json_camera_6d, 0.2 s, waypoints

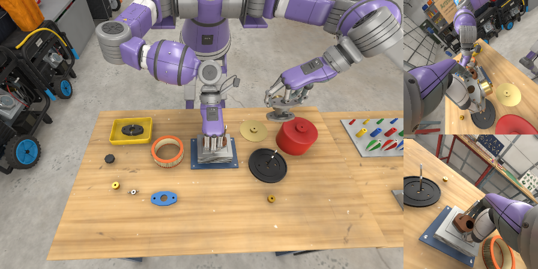R 44 20 657, 0 58 82, 6 82 -58, 44, tips 15 16 125, 21 76 125, 4 76 125, -13 70 122. L 236 -96 549, -1 58 81, 100 -3 3, 76, tips 16 -4 125, 23 -96 127, 6 -93 126, -10 -43 56. Base. Camera 631, 1 -59 -81
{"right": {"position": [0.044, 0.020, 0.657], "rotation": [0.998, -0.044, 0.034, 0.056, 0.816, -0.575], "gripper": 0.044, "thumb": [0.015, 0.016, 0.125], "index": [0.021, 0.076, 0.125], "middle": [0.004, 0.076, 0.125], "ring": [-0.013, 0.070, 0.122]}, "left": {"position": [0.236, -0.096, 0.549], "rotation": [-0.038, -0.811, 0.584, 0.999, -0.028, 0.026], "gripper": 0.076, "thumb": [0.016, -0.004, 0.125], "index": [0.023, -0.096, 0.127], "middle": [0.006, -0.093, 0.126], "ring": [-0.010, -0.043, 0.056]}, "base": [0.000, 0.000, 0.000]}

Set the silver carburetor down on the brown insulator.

{"right": {"position": [0.044, 0.020, 0.657], "rotation": [0.998, -0.044, 0.034, 0.055, 0.816, -0.575], "gripper": 0.057, "thumb": [0.015, 0.010, 0.125], "index": [0.021, 0.083, 0.125], "middle": [0.004, 0.082, 0.125], "ring": [-0.013, 0.083, 0.122]}, "left": {"position": [0.236, -0.096, 0.549], "rotation": [-0.038, -0.811, 0.584, 0.999, -0.028, 0.027], "gripper": 0.061, "thumb": [0.015, -0.021, 0.124], "index": [0.023, -0.094, 0.127], "middle": [0.006, -0.079, 0.125], "ring": [-0.010, -0.043, 0.056]}, "base": [0.000, 0.000, 0.000]}
